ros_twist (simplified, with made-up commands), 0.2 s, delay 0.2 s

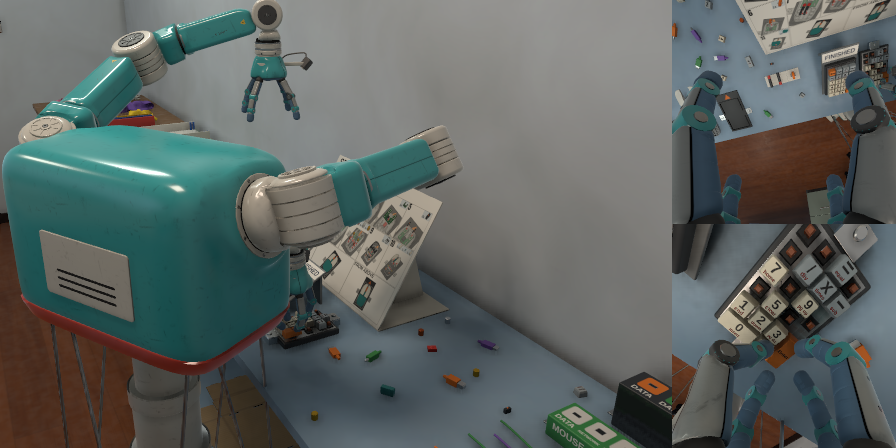R 256 -102 53, 1 -1 -100, -49 -87 0, 30, tips 0 -22 123, 22 0 124, 0 22 124, -21 0 124. L 514 128 406, 0 0 -100, 0 -100 0, 126, tips 0 73 123, 73 0 123, 0 -73 123, -73 0 123. Base. Camera -659 -743 702, 80 47 -37, 51 -86 1

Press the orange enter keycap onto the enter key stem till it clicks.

right_twist: {linear: {x: 0.000, y: 0.000, z: 0.000}, angular: {x: 0.00, y: 0.00, z: 0.00}}
right_gripper: {position: 0.014}
right_thumb: {thumb_x: 0.000, thumb_y: 0.015, thumb_z: 0.000}
right_index: {index_x: -0.017, index_y: 0.000, index_z: 0.000}
right_middle: {middle_x: 0.000, middle_y: -0.017, middle_z: 0.000}
right_ring: {ring_x: 0.017, ring_y: 0.000, ring_z: 0.000}
left_twist: {linear: {x: 0.000, y: 0.000, z: 0.000}, angular: {x: 0.00, y: 0.00, z: 0.00}}
left_gripper: {position: 0.126}
left_thumb: {thumb_x: 0.000, thumb_y: 0.000, thumb_z: 0.000}
left_index: {index_x: 0.000, index_y: 0.000, index_z: 0.000}
left_middle: {middle_x: 0.000, middle_y: 0.000, middle_z: 0.000}
left_ring: {ring_x: 0.000, ring_y: 0.000, ring_z: 0.000}
cmd_vel: {linear: {x: 0.000, y: 0.000}, angular: {z: 0.00}}
